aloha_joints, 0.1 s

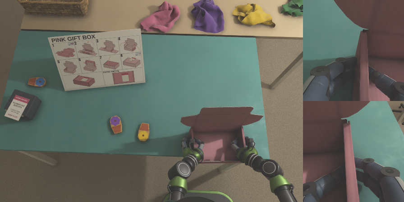R joints -12 -20 88 59 -34 41, 442 -114 26, 72 -4 -69, 2 -100 8, 3, tips 0 -15 143, 12 5 145, -12 4 145. L joints -9 -24 90 70 -32 34, 432 134 39, 75 5 -66, 7 -100 1, 4, tips 0 20 143, 12 -1 145, -12 -1 145. Torso joints 774. Base. Camera 131 297 1309, 36 2 -93, 4 -100 0
[-0.156, -0.412, 1.574, 1.219, -0.562, 0.586, 0.03, 0.000, 0.020, 0.143, 0.012, -0.001, 0.145, -0.012, -0.001, 0.145, -0.214, -0.350, 1.533, 1.022, -0.599, 0.721, 0.02, 0.000, -0.015, 0.143, 0.012, 0.005, 0.145, -0.012, 0.004, 0.145, 0.774, 0.000, 0.000, 0.000]

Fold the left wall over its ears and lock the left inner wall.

[-0.209, -0.400, 1.555, 1.132, -0.511, 0.656, 0.00, 0.000, 0.019, 0.143, 0.012, 0.008, 0.140, -0.012, 0.009, 0.140, -0.227, -0.347, 1.484, 1.122, -0.547, 0.595, 0.00, 0.000, 0.008, 0.130, 0.012, -0.015, 0.134, -0.012, -0.016, 0.134, 0.773, 0.000, 0.000, 0.000]
